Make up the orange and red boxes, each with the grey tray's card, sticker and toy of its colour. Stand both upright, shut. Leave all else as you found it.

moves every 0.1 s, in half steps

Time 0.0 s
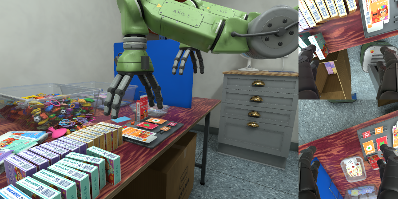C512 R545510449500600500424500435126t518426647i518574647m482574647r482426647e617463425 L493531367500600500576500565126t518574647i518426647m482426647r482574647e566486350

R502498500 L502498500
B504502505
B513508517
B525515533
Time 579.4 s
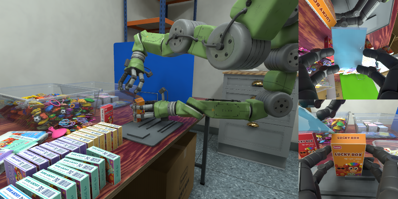C512 R492553448413514548548499588066t518459646i518541646m482541646r482459646e623538421 L480532432474584453556474421052t518534632i518467631m482475629r482525629e533482393

L506500506484500512500e505506526
L502502500
L500506498
L498502498
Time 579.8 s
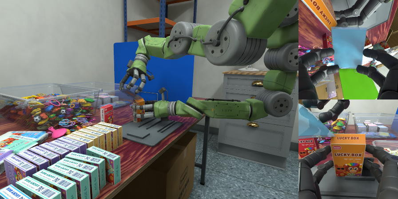C512 R492553449413514548548498588066t518459646i518541646m482541646r482459646e623538421 L480532433470579447557471423052t518534632i518467631m482475629r482525629e533483396

L498504500
L498504500
L498502500
L498502500
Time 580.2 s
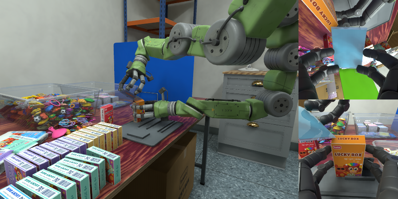C512 R492553449413514548548499588066t518459646i518541646m482541646r482459646e623538421 L480533433470579447557471423052t518534632i518467631m482475629r482525629e533483397

L498502500t500494498i500508498
hold
L500500498
hold
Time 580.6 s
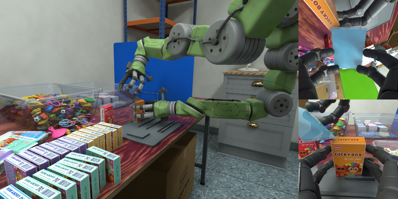C512 R492553449413514548548499588066t518459646i518541646m482541646r482459646e623538421 L479534433470579447557471423052t518534632i518466632m482475629r482525629e533484397

hold
hold
hold
hold
L502500498
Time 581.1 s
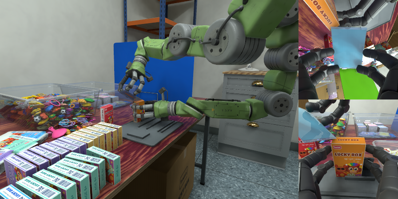C512 R492553449413514548548499588066t518459646i518541646m482541646r482459646e623538421 L479534433470579448557471423052t518534632i518466632m482475629r482525629e533484397

L502502498
L500502498
hold
hold
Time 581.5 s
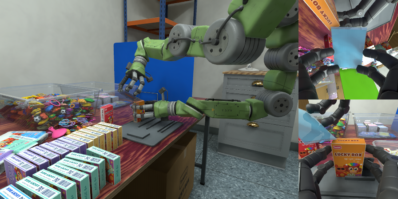C512 R492553449413514548548499588066t518459646i518541646m482541646r482459646e623538421 L479534433470579448557471423052t518534632i518466632m482475629r482525629e533484397

hold
L502500498
hold
hold
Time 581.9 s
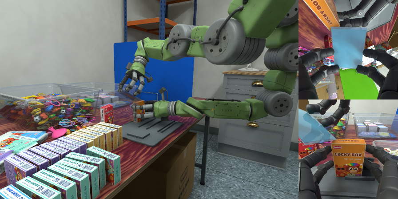C512 R492553449413514548548499588066t518459646i518541646m482541646r482459646e623538421 L479534433470580448557471423052t518534632i518466632m482475629r482525629e533484397

hold
hold
hold
Rt500505500i500495500m500495500r500505500
hold
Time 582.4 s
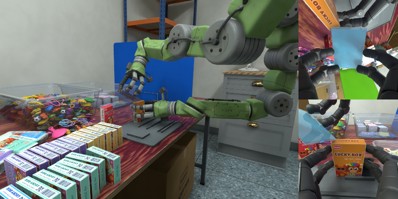C512 R492553449413514548548499588062t518461646i518539646m482539646r482461646e623538421 L479534433470579448557471423052t518534632i518466632m482475629r482525629e533484397

Rt500505500i500495500r500505500
Rt500501500i500499500m500499500r500501500
Rt500503500i500494500m500495500r500505500
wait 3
Ri500495499
hold
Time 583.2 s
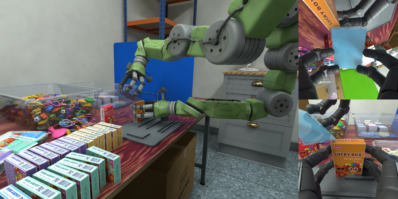C512 R492553449413514548548499588059t518463647i518537647m482537646r482462647e623538421 L479534433470579448557471423052t518534632i518466632m482475629r482525629e533484397

hold
hold
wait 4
L500498496
L498496496
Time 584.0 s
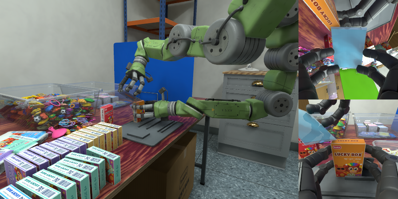C512 R492553449413514548548499588059t518463647i518537646m482537646r482462647e623538421 L479534433470579448557471423052t518534632i518466632m482475629r482525629e533484397

L496496494
L494496492
L492496490
L492498490
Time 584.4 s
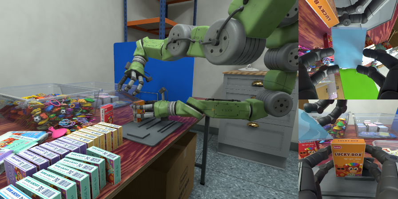C512 R492553449413514548548499588059t518463647i518537646m482537646r482462647e623538421 L478534432470579447557471423052t518534632i518466632m482475629r482525629e532484396

L494500494
L498500496
L500500498
hold
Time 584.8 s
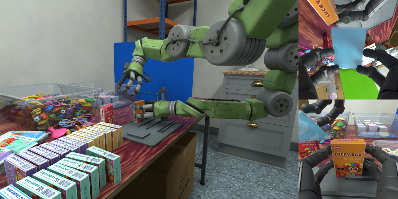C512 R492553449413514548548499588059t518463647i518537646m482537646r482462647e623538421 L477534431470579447557471423052t518534632i518466632m482475629r482525629e532485396

hold
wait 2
L502498500
hold
L504500500
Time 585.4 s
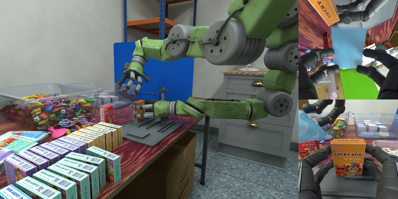C512 R492553449413514548548499588059t518463647i518537646m482537646r482462647e623538421 L477534432470579448557471423052t518534632i518466632m482475629r482525629e532485396

L504500500
L502500500e498506504
Re498498500 Le498508502
hold
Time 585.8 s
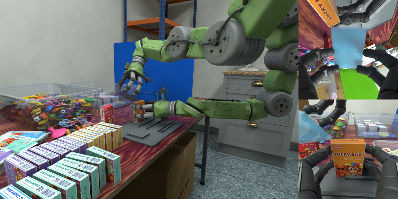C512 R492553449413514548548499588059t518463647i518537646m482537646r482462647e623538421 L477534432470579448557471423052t518534632i518466632m482475629r482525629e532486397

hold
hold
hold
L502500496
hold
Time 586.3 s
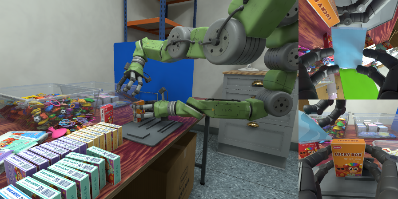C512 R492553449413514548548499588059t518463647i518537646m482537647r482462647e623538421 L477535432470579447557471423052t518534632i518466632m482475629r482525629e532486396

L502500498
hold
hold
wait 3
L502500500
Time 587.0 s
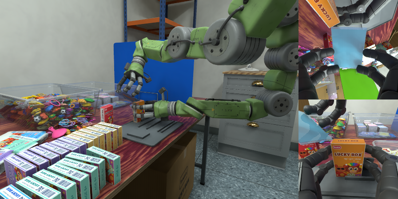C512 R492553449413514548548499588059t518463647i518537646m482537647r482462647e623538421 L477535432470579448557471423052t518534632i518466632m482475629r482525629e532486396

hold
L502500500
hold
hold
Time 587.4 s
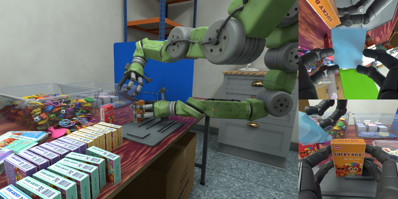C512 R492553449413514548548499588059t518463647i518537646m482537647r482462647e623538421 L478535433470579447557471423052t518534632i518466632m482475629r482525629e532486397

hold
hold
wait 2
L500498500
hold
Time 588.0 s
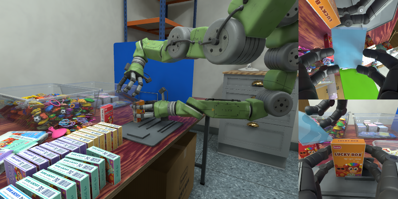C512 R492553449413514548548499588059t518463647i518537646m482537647r482462647e623538421 L478535433470579447557471423052t518534632i518466632m482475629r482525629e532486397

L500498500
L498500500
hold
hold
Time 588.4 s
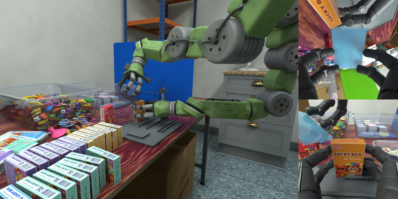C512 R492553449413514548548499588059t518463647i518537646m482537646r482462647e623538421 L477535433470579447557471423052t518534632i518467632m482475629r482525629e531486397

hold
hold
L500498500
hold
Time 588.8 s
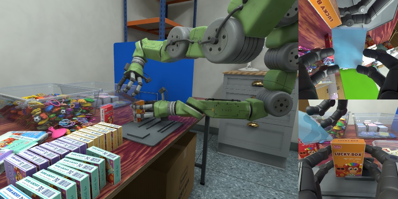C512 R492553449413514548548499588059t518463647i518537646m482537646r482462647e623538421 L477535433470580448557471423051t518534632i518467632m482475629r482525629e531486397

hold
L498500498
hold
hold
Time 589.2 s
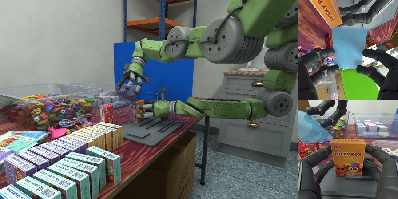C512 R492553449413514548548499588059t518463647i518537646m482537646r482462647e623538421 L477535433470580448557471423050t518533632i518468631m482475629r482525629e531486397

L502498498t500494498i500509497m500501500
hold
hold
hold
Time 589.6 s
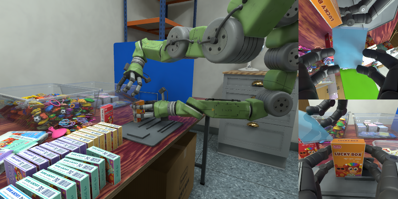C512 R492553449413514548548499588059t518463647i518537646m482537646r482462647e623538421 L477535433470579448557471423050t518533632i518468631m482476629r482525629e531486397

hold
hold
Ri500497500m500497499
Rm500497500r500504500
Rt500502500
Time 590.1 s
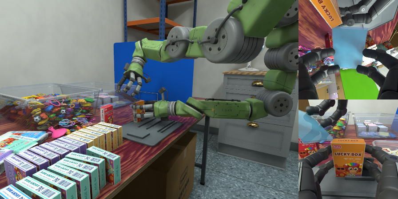C512 R492553449413514548548499588059t518463647i518538647m482537646r482462647e623538421 L477535433470579448557471423050t518533632i518468631m482476629r482525629e531486397

Ri500497500m500498500r500503500
Li500508498m500499500
hold
Ri500497500
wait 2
Li500509497m500501500
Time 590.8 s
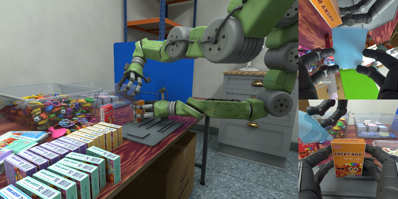C512 R492553449413514548548499588059t518463647i518538647m482537647r482462647e623538421 L477535433470579448557471423050t518533632i518468631m482475629r482525629e531486397

L500500498
hold
L498500500
hold
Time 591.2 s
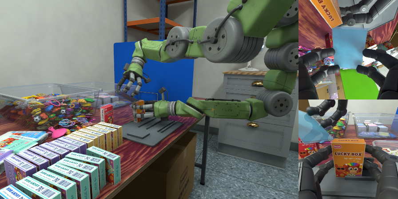C512 R492553449413514548548499588060t518463647i518538647m482537647r482462647e623538421 L476535433470579447557471423049t518534632i518468631m482476629r482525629e531486398

hold
L502498498
hold
hold
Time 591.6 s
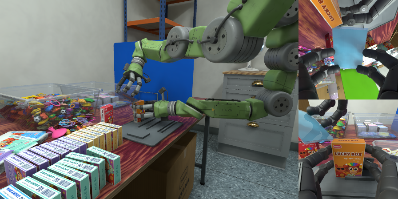C512 R492553449413514548548499588060t518463647i518538647m482538647r482462647e623538421 L477535433470580448557471423049t518534632i518468631m482476629r482525629e531486398

hold
L500500498i500507498m500499500
hold
hold
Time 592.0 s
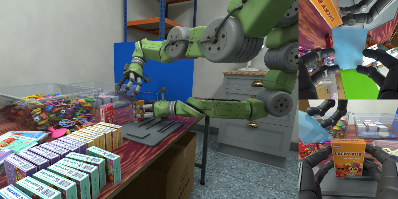C512 R492553449413514548548499588060t518463647i518538647m482538647r482462647e623538421 L476535433470579447557471423049t518534632i518468631m482475629r482525629e531486398

L498500500i500508498
hold
Lm500501500
L500498500
